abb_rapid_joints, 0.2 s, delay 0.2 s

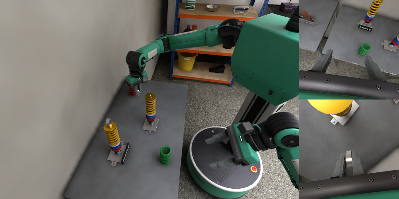R joints 49 56 -43 103 -110 104 -62, 565 -384 952, 1 0 -100, 99 13 1, 14. L joints 38 28 -23 128 -132 96 15, 566 135 1076, 57 -43 -70, -61 -79 0, 76. Torso joints 658. Base. Camera 872 259 1584, -37 -61 -70, -85 53 -2
T_ROB_R: MoveAbsJ [48.7,56.4,-43.2,103.4,-109.7,103.9,-62.3], vmax, fine, tool0;
T_ROB_R: g_MoveTo 13.9;
T_ROB_L: MoveAbsJ [38.2,28.2,-23.4,127.8,-132.3,95.8,14.6], vmax, fine, tool0;
T_ROB_L: g_MoveTo 76.0;
Set_torso [658.2];
Set_base [0.0,0.0,0.0];

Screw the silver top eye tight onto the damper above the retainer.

T_ROB_R: MoveAbsJ [68.4,55.7,-59.2,107.4,-98.4,105.2,-52.5], vmax, fine, tool0;
T_ROB_R: g_MoveTo 0.3;
